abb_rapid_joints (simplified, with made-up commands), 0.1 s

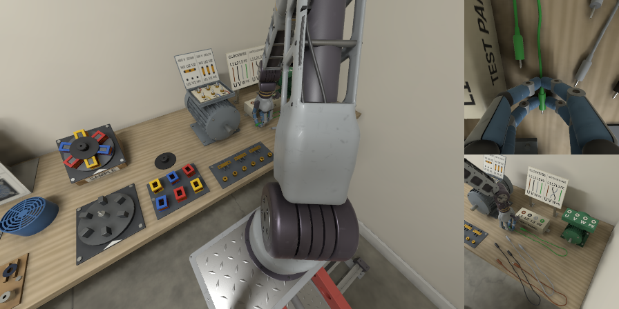R joints 35 38 107 -3 34 148, 739 -322 15, 0 -3 -100, -100 2 0, 0, tips 18 -7 147, 18 5 147, -18 12 146, -18 -11 146. Torso joints 359. Base. Camera 294 148 524, 53 -35 -78, -55 -84 0
MoveAbsJ [35.4,37.7,107.2,-2.9,34.2,147.8], v10, fine, tool0;
g_MoveTo 0.0;
Set_thumb [18.4,-6.5,146.7];
Set_index [18.4,5.1,146.9];
Set_middle [-18.4,12.0,145.8];
Set_ring [-18.4,-10.6,145.7];
Set_torso [358.6];
Set_base [0.0,0.0,0.0];

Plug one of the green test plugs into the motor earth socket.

MoveAbsJ [35.8,35.2,108.1,-3.6,33.7,148.6], v100, fine, tool0;
Set_thumb [18.4,3.5,141.7];
Set_index [18.4,-10.9,138.9];
Set_middle [-18.4,-1.0,140.8];
Set_ring [-18.4,2.4,140.7];
Set_base [0.0,0.2,0.0];
